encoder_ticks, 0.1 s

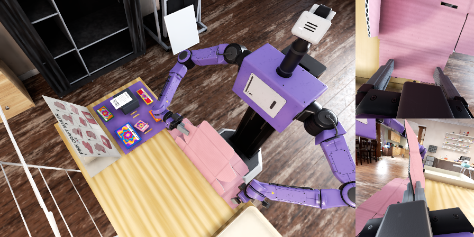R joints 36 55 119 85 7 -89 -105, 443 -145 949, -18 98 5, 92 15 36, 7. L joints 82 67 67 116 -83 -69 -20, 407 253 817, 0 -14 -99, -100 -2 0, 94. Torso joints 788. Base. Camera 820 219 2000, -32 -38 -87, -79 62 2
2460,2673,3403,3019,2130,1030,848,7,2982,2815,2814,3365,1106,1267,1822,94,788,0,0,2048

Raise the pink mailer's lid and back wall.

2495,2641,3384,2958,2175,1117,1034,0,2976,2813,2812,3360,1096,1278,1816,94,788,0,0,2048
